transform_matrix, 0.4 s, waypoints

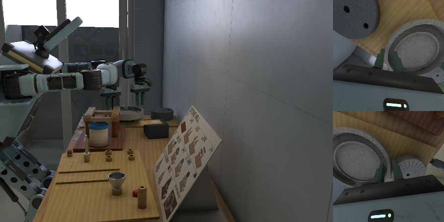R 477 86 899, 0 -1 -100, -86 -51 1, 22. L 650 178 905, 1 1 -100, -87 -49 -1, 22. Base. Camera 572 -1799 1358, 12 96 -24, 99 -12 3
right matrix: 0.508 -0.861 -0.004 0.477 -0.861 -0.508 -0.011 0.086 0.007 0.010 -1.000 0.899; gripper: 0.022
left matrix: 0.487 -0.874 0.010 0.650 -0.874 -0.487 0.005 0.178 0.000 -0.011 -1.000 0.905; gripper: 0.022
base: 0.000 0.000 0.000

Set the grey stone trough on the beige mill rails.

right matrix: 0.516 -0.857 -0.006 0.478 -0.857 -0.516 -0.003 0.088 -0.001 0.006 -1.000 0.870
left matrix: 0.487 -0.873 0.009 0.650 -0.873 -0.487 0.006 0.187 0.000 -0.011 -1.000 0.870
